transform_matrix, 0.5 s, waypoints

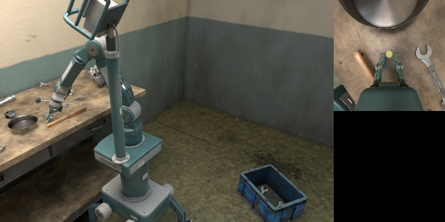R 433 218 915, 21 45 -87, 91 -42 0, 15. Base. Camera -893 938 1748, 50 -71 -49, -81 -58 1
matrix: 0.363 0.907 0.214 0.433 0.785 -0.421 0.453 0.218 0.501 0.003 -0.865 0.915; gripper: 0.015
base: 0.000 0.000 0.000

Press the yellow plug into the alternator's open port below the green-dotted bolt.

matrix: 0.364 0.907 0.214 0.433 0.785 -0.422 0.453 0.216 0.501 0.003 -0.865 0.933; gripper: 0.000
